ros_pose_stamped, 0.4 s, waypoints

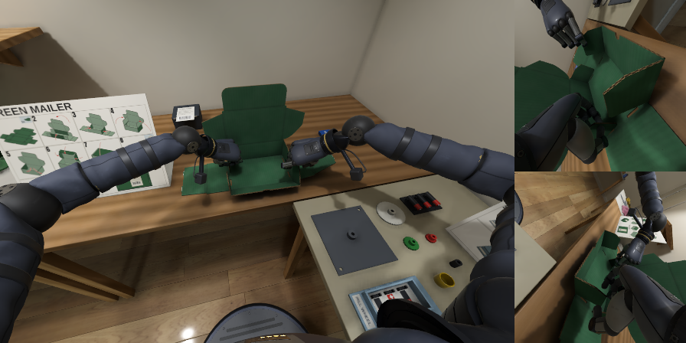R 527 -225 69, 44 -1 -90, 3 100 0, 21, tips 17 22 106, 17 72 108, 6 43 74, -10 41 66, -21 39 59. L 617 -10 34, 43 2 -90, -5 100 0, 0, tips 18 -36 106, 20 -50 108, 7 -46 60, -10 -43 56, -22 -42 51. Base. Head -11 47. Camera 126 -15 515, 67 -13 -73, -19 -98 0
right_pose: {position: {x: 0.5266, y: -0.2252, z: 0.0690}, orientation: {x: 0.016, y: 0.974, z: -0.003, w: 0.226}}
right_gripper: {position: 0.0205}
right_thumb: {thumb_x: 0.0166, thumb_y: 0.0220, thumb_z: 0.1065}
right_index: {index_x: 0.0166, index_y: 0.0717, index_z: 0.1077}
right_middle: {middle_x: 0.0061, middle_y: 0.0433, middle_z: 0.0743}
right_ring: {ring_x: -0.0096, ring_y: 0.0406, ring_z: 0.0657}
right_little: {little_x: -0.0214, little_y: 0.0391, little_z: 0.0594}
left_pose: {position: {x: 0.6169, y: -0.0103, z: 0.0341}, orientation: {x: -0.023, y: 0.975, z: 0.004, w: 0.223}}
left_gripper: {position: 0.0000}
left_thumb: {thumb_x: 0.0177, thumb_y: -0.0363, thumb_z: 0.1065}
left_index: {index_x: 0.0196, index_y: -0.0499, index_z: 0.1075}
left_middle: {middle_x: 0.0068, middle_y: -0.0460, middle_z: 0.0604}
left_ring: {ring_x: -0.0100, ring_y: -0.0429, ring_z: 0.0560}
left_little: {little_x: -0.0220, little_y: -0.0416, little_z: 0.0511}
base: {forward: 0.0000, left: 0.0000, turn_left: 0.000}
head: {pan: -0.192, tilt: 0.826}

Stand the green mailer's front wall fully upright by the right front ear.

right_pose: {position: {x: 0.5257, y: -0.2236, z: 0.0679}, orientation: {x: 0.028, y: 0.974, z: -0.006, w: 0.226}}
right_gripper: {position: 0.0203}
right_thumb: {thumb_x: 0.0165, thumb_y: 0.0217, thumb_z: 0.1067}
right_index: {index_x: 0.0165, index_y: 0.0718, index_z: 0.1077}
right_middle: {middle_x: 0.0061, middle_y: 0.0435, middle_z: 0.0742}
right_ring: {ring_x: -0.0097, ring_y: 0.0406, ring_z: 0.0658}
right_little: {little_x: -0.0212, little_y: 0.0391, little_z: 0.0595}
left_pose: {position: {x: 0.6174, y: -0.0092, z: 0.0237}, orientation: {x: -0.022, y: 0.976, z: 0.005, w: 0.216}}
left_thumb: {thumb_x: 0.0208, thumb_y: -0.0593, thumb_z: 0.0910}
left_index: {index_x: 0.0248, index_y: -0.0289, index_z: 0.0886}
left_middle: {middle_x: 0.0067, middle_y: -0.0450, middle_z: 0.0628}
left_ring: {ring_x: -0.0103, ring_y: -0.0423, ring_z: 0.0562}
left_little: {little_x: -0.0213, little_y: -0.0408, little_z: 0.0518}
